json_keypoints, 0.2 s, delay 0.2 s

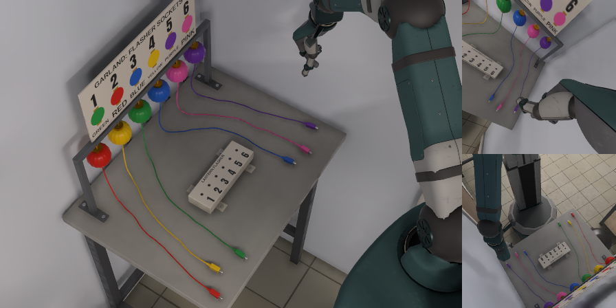R 565 -316 317, -41 -10 -90, 91 -8 -41, 0, tips 58 46 115, 20 45 120, 6 34 76. Camera -24 614 1501, 39 -42 -82, -72 -69 1
{"arm": {"points": [614.4, -303.1, 425.4, 555.8, -314.7, 320.8, 574.0, -316.4, 312.7], "thumb": [57.7, 45.7, 115.4], "index": [20.2, 45.4, 119.6], "middle": [5.7, 34.5, 76.2]}}

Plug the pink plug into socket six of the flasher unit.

{"arm": {"points": [614.4, -302.7, 383.2, 555.6, -314.5, 278.8, 573.8, -316.2, 270.7], "thumb": [56.9, 45.9, 115.3], "middle": [5.7, 34.1, 76.6]}}
